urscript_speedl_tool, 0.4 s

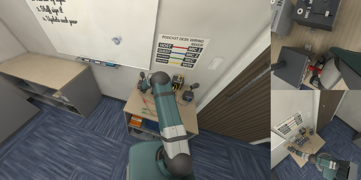R 51 755 716, -50 43 75, 52 84 -14, 1, tips 16 35 106, 18 57 109, 6 45 63. Base. Camera 790, 0 74 67, 100 0 0

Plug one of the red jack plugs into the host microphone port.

speedl(in_tool([-0.011, 0.003, -0.068, 0.00, -0.03, -0.08]), a=5)
rq_move(237)
set_thumb([-0.013, -0.064, 0.036])
set_index([-0.015, 0.065, 0.041])
set_middle([0.000, 0.000, 0.000])
set_base([-0.001, 0.000, 0.003])
